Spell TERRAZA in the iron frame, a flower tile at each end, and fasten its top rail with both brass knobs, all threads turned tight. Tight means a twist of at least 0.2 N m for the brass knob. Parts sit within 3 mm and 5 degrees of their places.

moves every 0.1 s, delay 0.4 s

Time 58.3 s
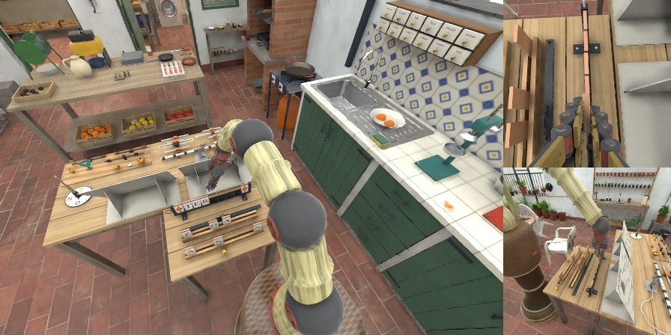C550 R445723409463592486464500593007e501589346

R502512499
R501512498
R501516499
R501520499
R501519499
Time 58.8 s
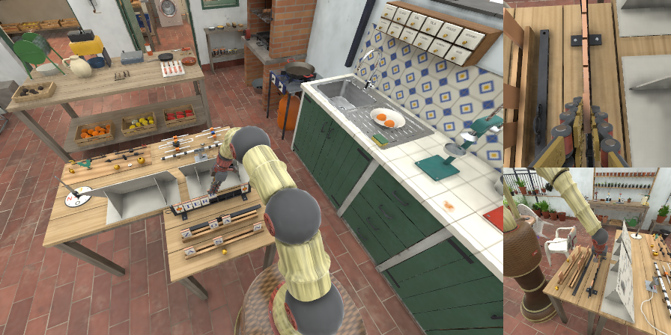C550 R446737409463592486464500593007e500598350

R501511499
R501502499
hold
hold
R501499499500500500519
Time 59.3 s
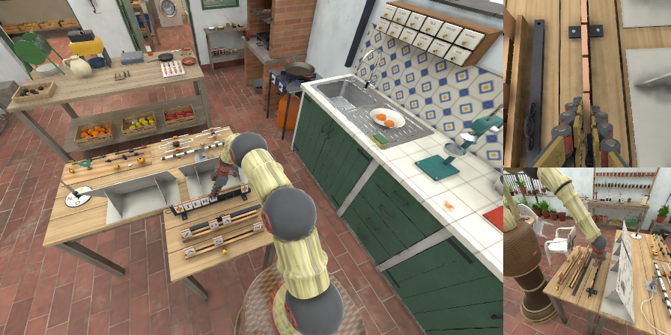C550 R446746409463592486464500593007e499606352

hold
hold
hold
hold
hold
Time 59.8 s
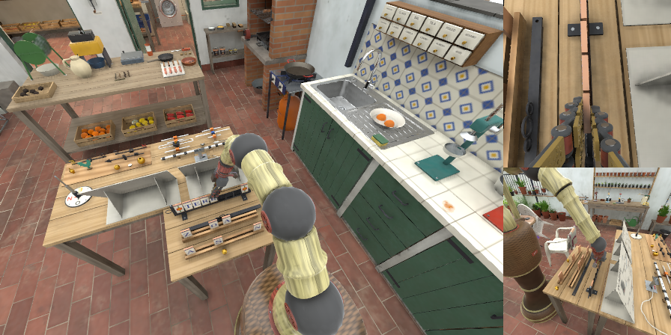C550 R446747409463592487465499593007e499606353

hold
hold
hold
R501478499
R500459496
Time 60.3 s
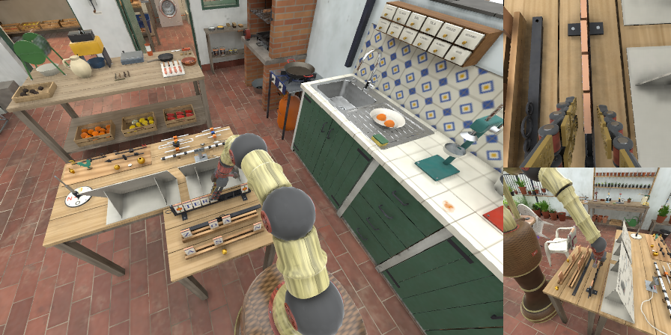C550 R446748409463592486464499593026e499606353

R496456484
R493469468
R489483457500500501500
R486493453
R486499450
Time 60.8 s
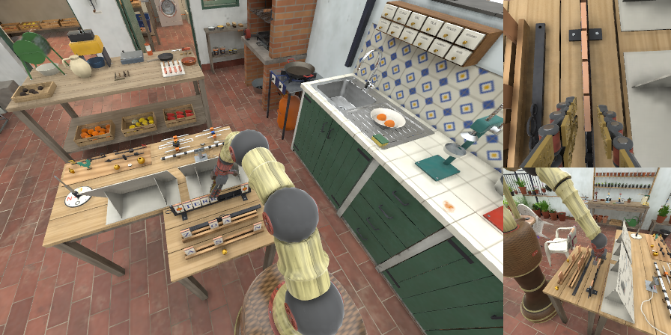C550 R446739408463592487465499594026e500600349

R487499451
R488498451
R488498451499500501500
R488498450
R488498450
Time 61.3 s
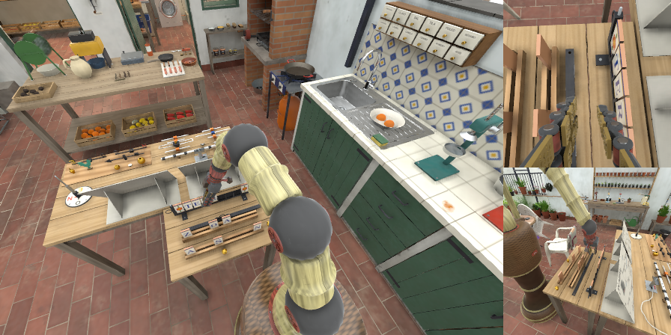C550 R439731387462592487465498594026e497586338

R487498451
R487499451
R488504453
R490510457499499501500
R494518470
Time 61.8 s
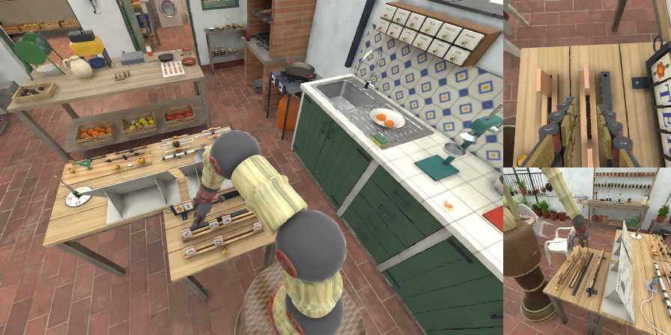C550 R432731361461591487465499594026e492580324

R498520485
R500513496
hold
hold
hold
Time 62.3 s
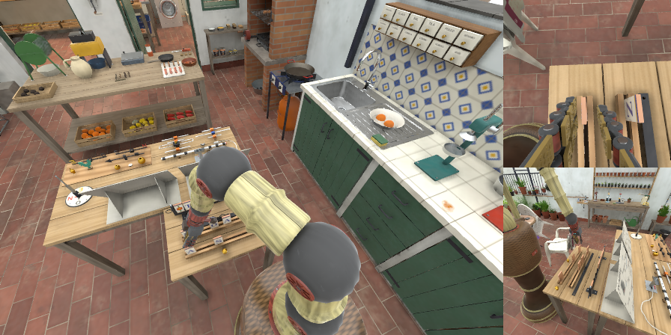C550 R425736338461591486465499593026e487581313

hold
R501499499
R501507500
R502521500e490520510
R502529499
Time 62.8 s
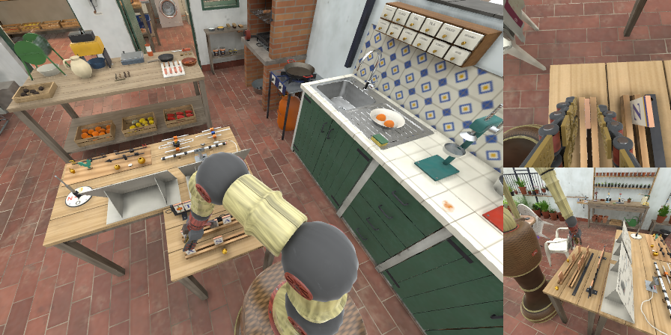C550 R425740337461591486464499593026e487585313

R501527500500501501500
R501517500
R503506498
hold
hold
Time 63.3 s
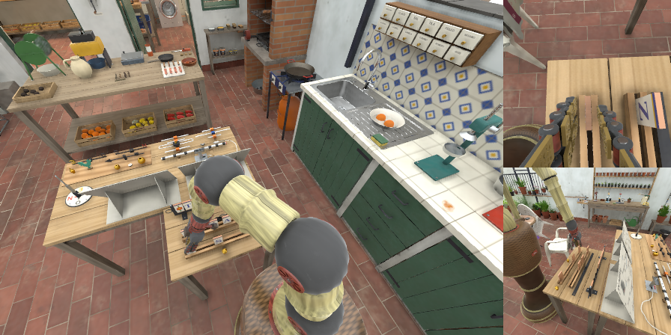C550 R425748337461591486464500593026e484591316

R501499500500500500474
hold
hold
hold
hold
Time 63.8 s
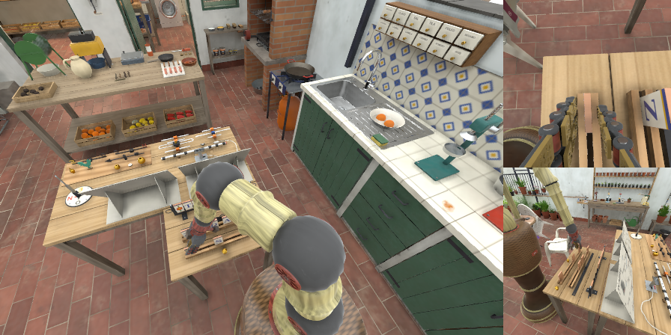C550 R425753337460591486465499594026e484595316

hold
hold
hold
hold
hold
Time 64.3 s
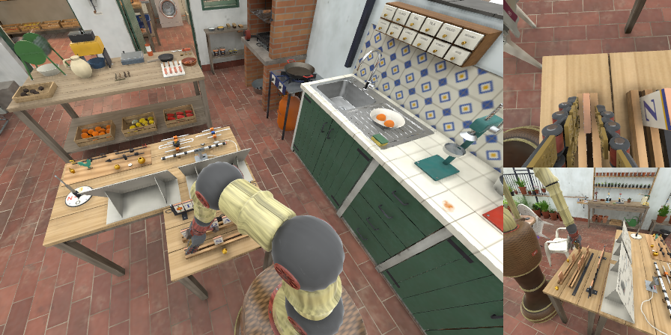C550 R425753337460591486465499594018e484595316

hold
hold
R501480500
R501461500
R501447500
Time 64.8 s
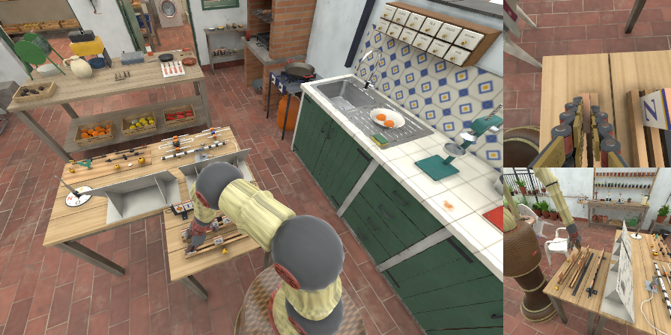C550 R425753337460591486465499594007e484595316

R503445500
R506445510
R510452522
R516468537
R520483548
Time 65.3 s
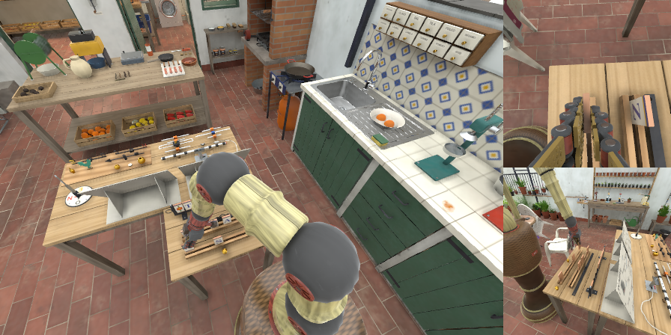C550 R425737337460591487465498594007e487584313

R522493552
R523497552
R524498550
R523498550
R523498551
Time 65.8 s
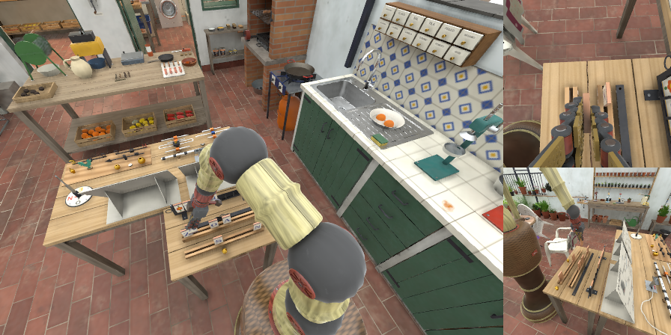C550 R432719355460591486465500594007e495571316

R523498551
R522498551
R522498552
R522499551
R521500547
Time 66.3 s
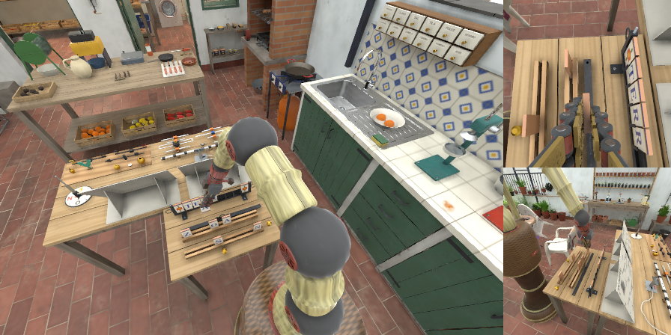C550 R444719382460591485465500594007e502576330

R517503536
R512506523
R506506510
R501504502
Re495505509
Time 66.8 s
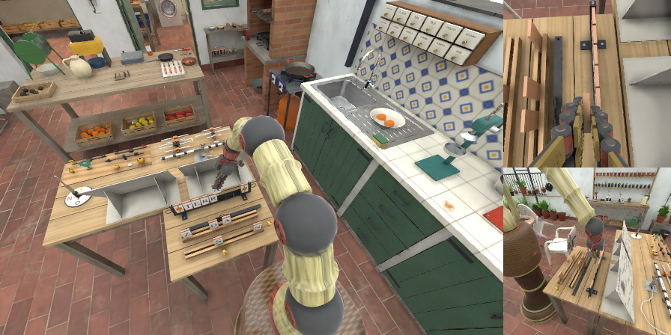C550 R455720409460591485465500594007e507585344

hold
hold
hold
R500511499500499500500
R500524499
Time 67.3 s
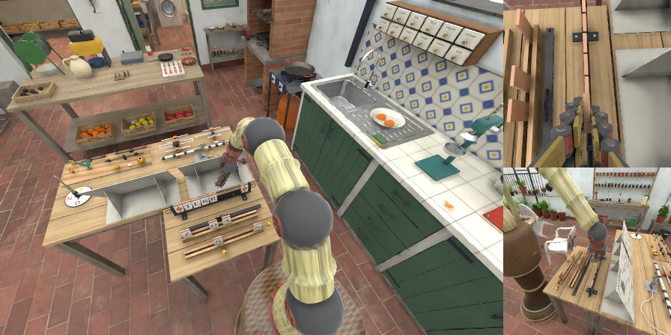C550 R457723413461591486465499594007e509589348

R500530499
R501524500
R501517499
R501512498
R501513498
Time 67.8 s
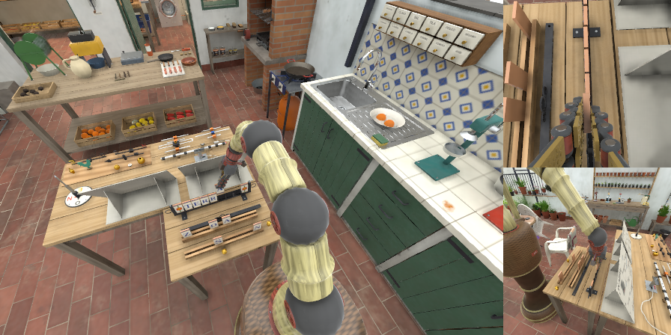C550 R457730414461591485464500593007e508593351

R501516499
R501520499
R501519499
R501511499
R501502499
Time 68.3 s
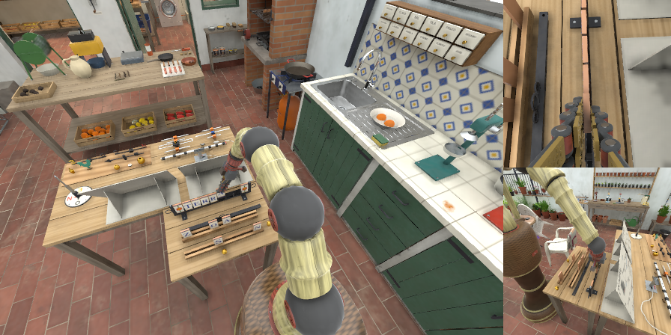C550 R457740414461591486464499593007e507601354

R501499498
hold
hold
hold
R501499499500500500519
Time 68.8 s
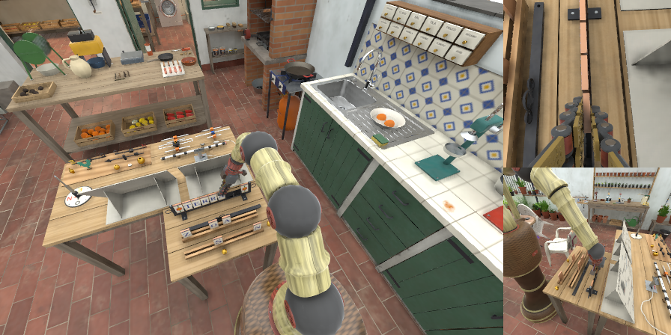C550 R457747414461591486464499593007e506607355

hold
hold
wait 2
R500498499
hold
hold
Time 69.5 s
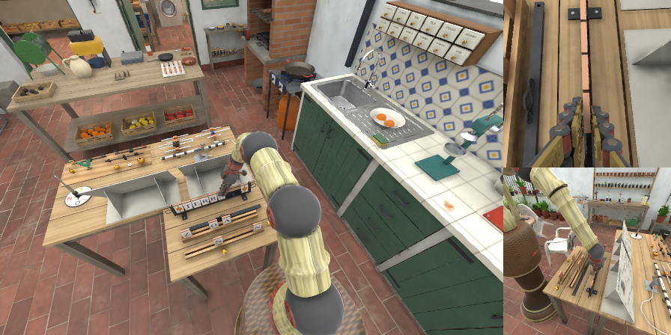C550 R457747414461591486464499593013e506607355

hold
hold
R500477499
R499458496
R490455485
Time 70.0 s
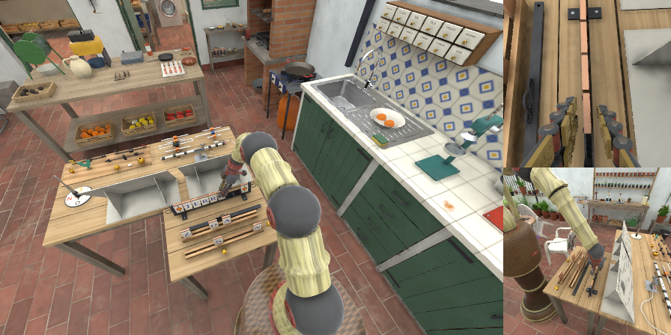C550 R457747413461591486464499593026e506607355

R481470470
R473484462
R470494459
R470499457499500501500
R471498457
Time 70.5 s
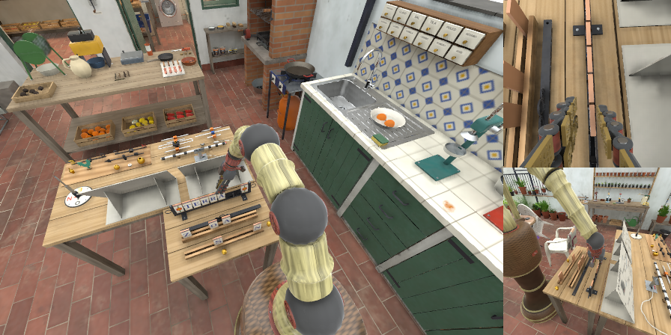C550 R454733409460591486464499593026e506596350

R472497456
R472497456
R471498457
R471499457
R472501458499500501500e479499484
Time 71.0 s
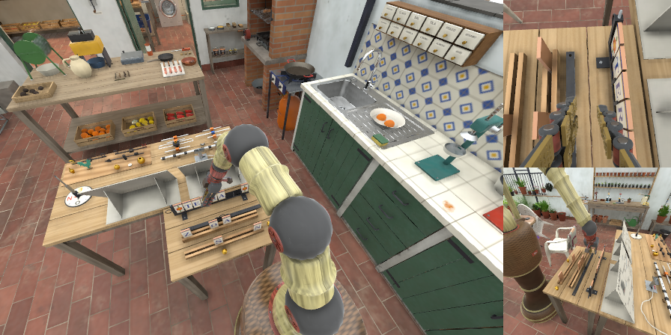C550 R438731387460591486465499594026e498588339

R474504461e479502486
R481511471e483510493
R490517482e486516499
R497511493
hold
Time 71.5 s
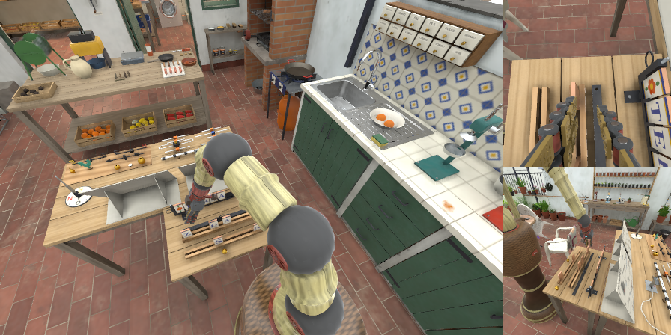C550 R421733364460590486465499594026e488585328

R502498499
hold
hold
hold
R501513500
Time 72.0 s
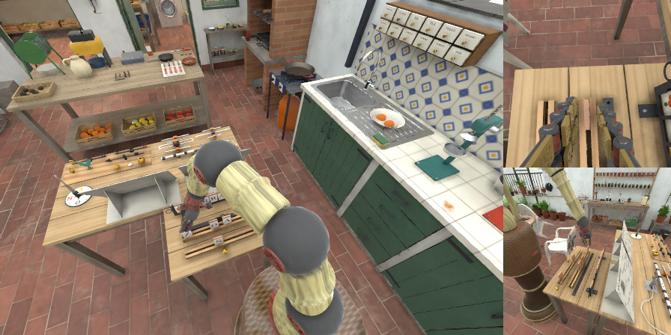C550 R417737358459590485465499594026e483587325

R502527500
R502531499
R501523500
R502512499
R503502499501500501500
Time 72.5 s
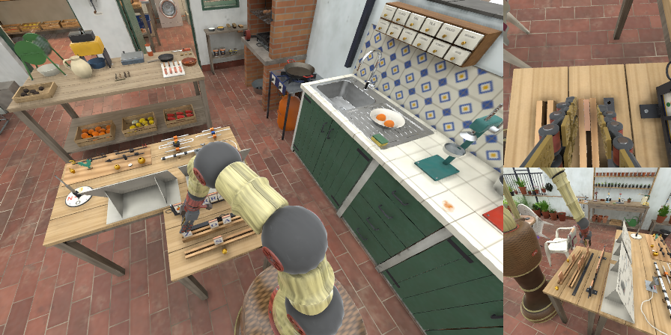C550 R417742358460590485464500593026e482589326

hold
R501497500500500500474
R501499500500500500500
hold
hold
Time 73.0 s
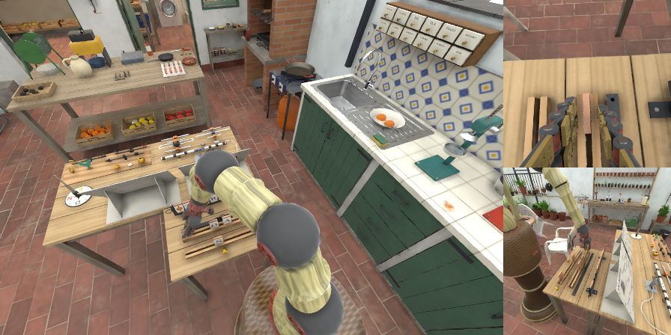C550 R417750358459590485464499593026e481598328

R501497499
hold
hold
hold
hold
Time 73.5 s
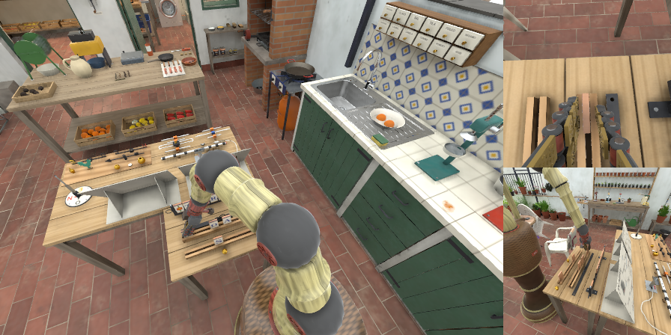C550 R417751358459590485464499593018e481598328

hold
hold
hold
R501481500
R501464500
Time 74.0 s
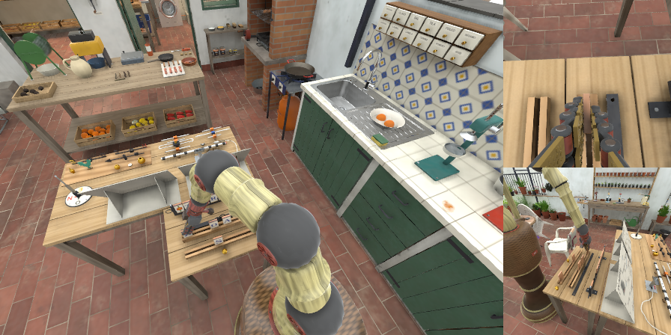C550 R417750358459590485464499593007e481598328

R502450500
R504447501
R510448510
R517456519
R526471530
R532485537
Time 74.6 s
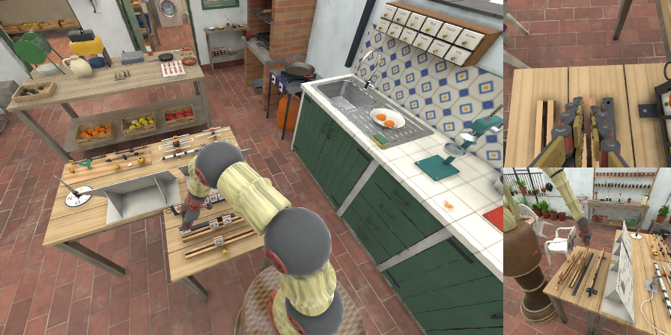C550 R417735358459590486465498594007e484588324

R535494541
R536497541
R537498540
R536498539
R535498539
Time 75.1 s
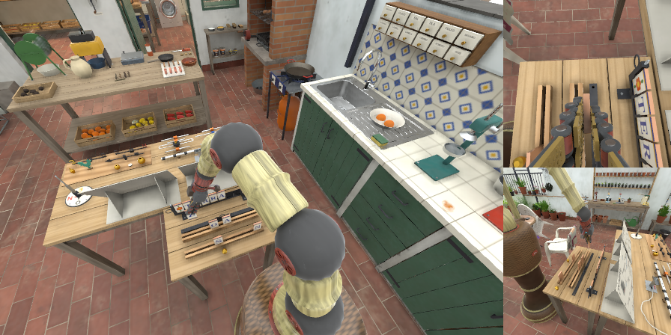C550 R429719372459590485464499593007e494576326

R536499540
R536499541
R535498540
R534499539
R532500536
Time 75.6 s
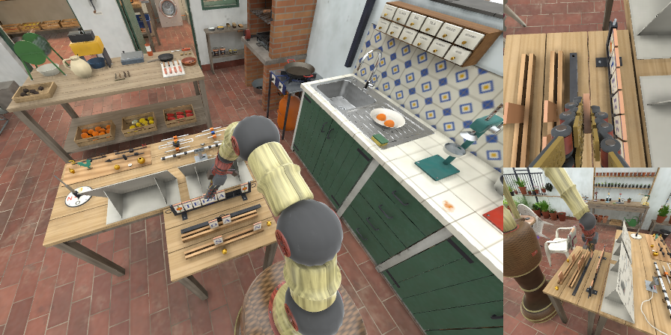C550 R448719394459590485464499593007e504580337

R525503527
R516506516
R506506506
R501504501
hold
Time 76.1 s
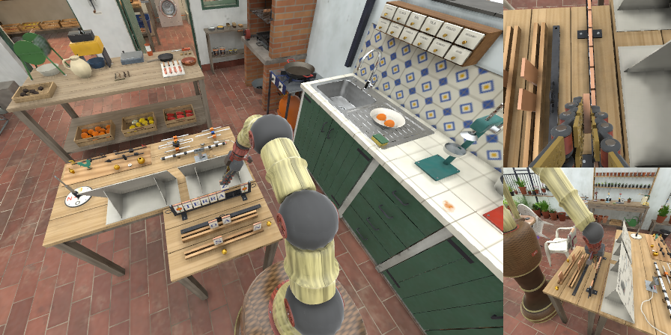C550 R465720415459590485464499593007e513587348

hold
hold
hold
hold
hold
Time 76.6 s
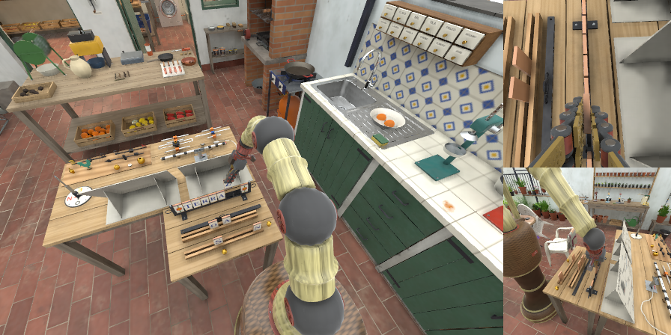C550 R468723418459590486464499593007e515591351

R500498498
Re496503507
hold
R500498499
hold
R500500498
R500512498
R500524498
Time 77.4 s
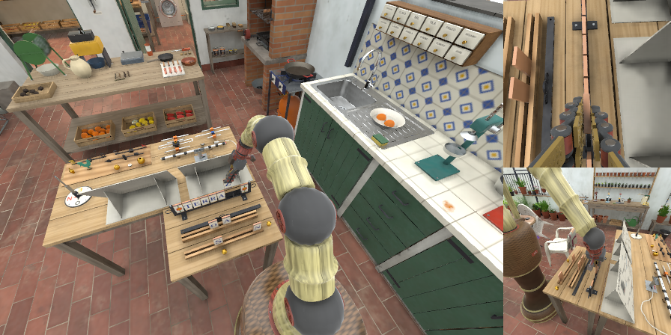C550 R468722418459590486464499593007e515590351

R500528498
R500524499
R501518499
R501513498
R501512499
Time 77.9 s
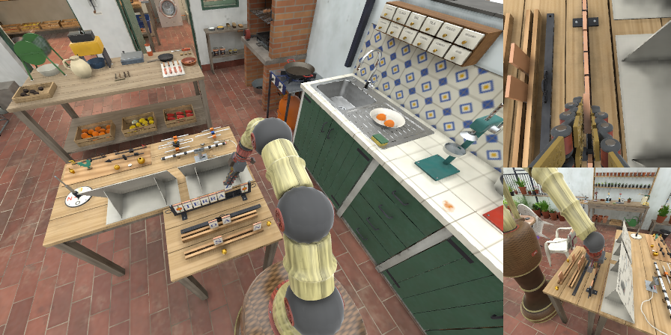C550 R468728418459590485464499593007e514594353

R501516498
R500519499
R500519499
R500512499
hold
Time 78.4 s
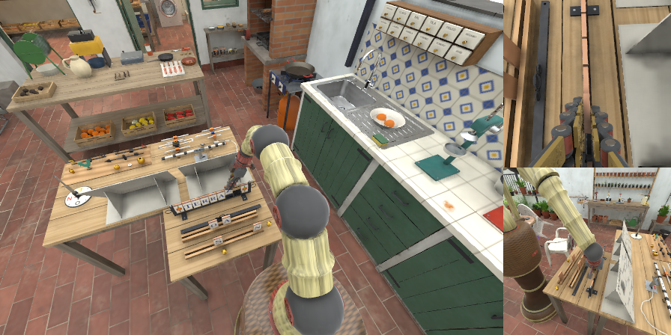C550 R468739418459590485464499593007e514602356

hold
R501499498500500500519
hold
hold
hold
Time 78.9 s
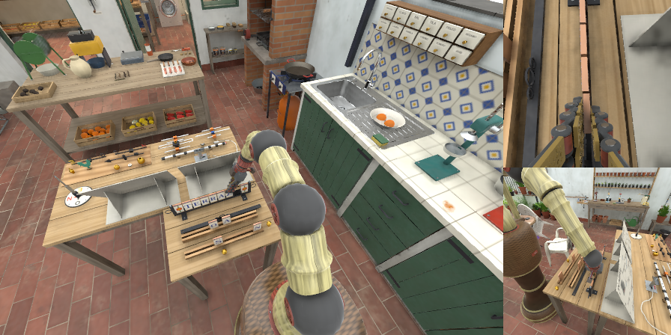C550 R468747418459590486464499593007e513608358

hold
hold
hold
R500498499
hold
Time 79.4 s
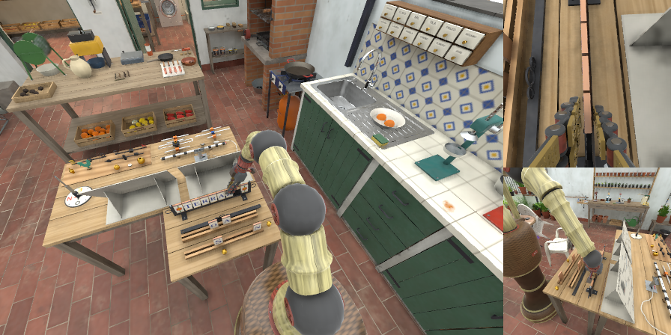C550 R468747417459590485464499593021e513608358

hold
hold
R500477498
R500457496500500499500
R500456485502500496500
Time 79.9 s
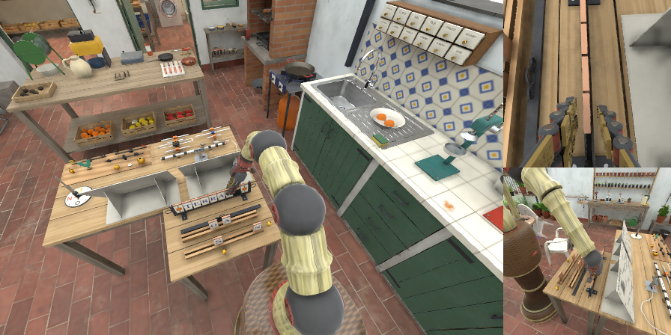C550 R468747418459590485464499593026e513608358

R499472469503500492500
R497486457504500488500
R496494450505500485500
R496499446505500484500
R496500447505500484500
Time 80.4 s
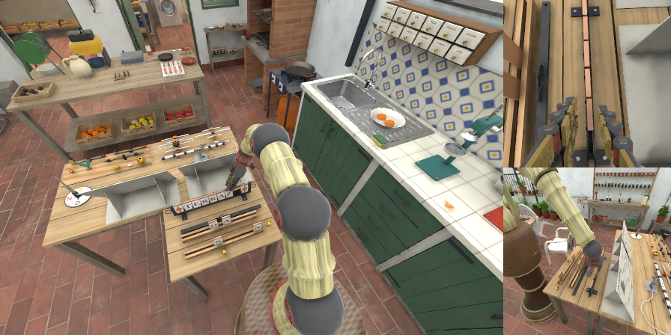C550 R468735415461591487465499594026e513596352

R498501452505500484500
R499503461505500485500
R499510471503500491500
R500515480
R502511490
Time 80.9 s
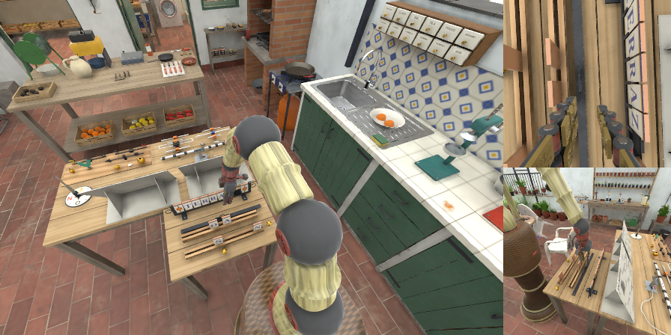C550 R466732390486599496465499594026e503579336

R502503496
hold
hold
hold
R500513500
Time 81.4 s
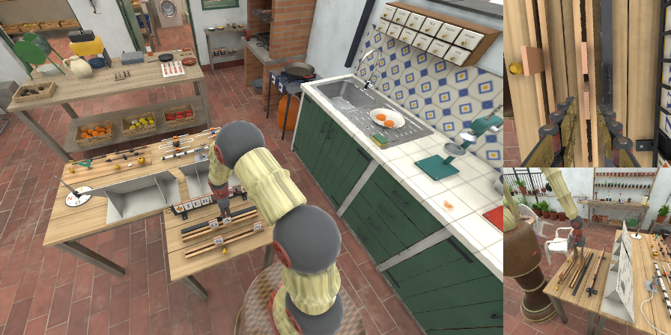C550 R466737376500600501465499594026e495578330

R501527500
R502531500
R501524500
R502513499
hold
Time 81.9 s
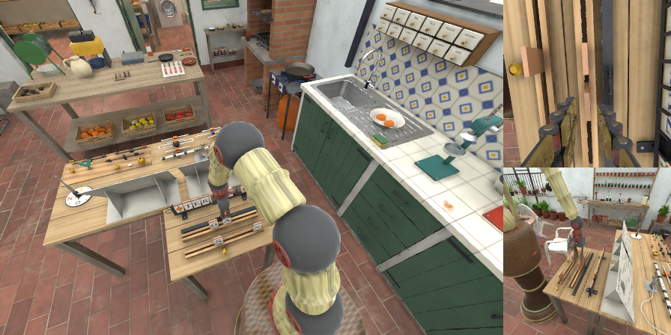C550 R465739376499600501465499594026e494580331

hold
R501498499500499500474
hold
hold
hold
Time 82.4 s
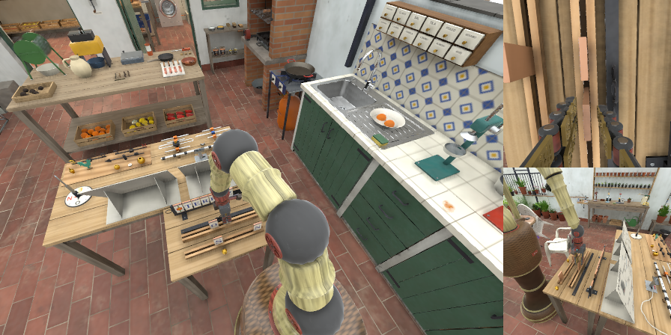C550 R466750376500600500465499594026e492588335

hold
hold
hold
hold
hold
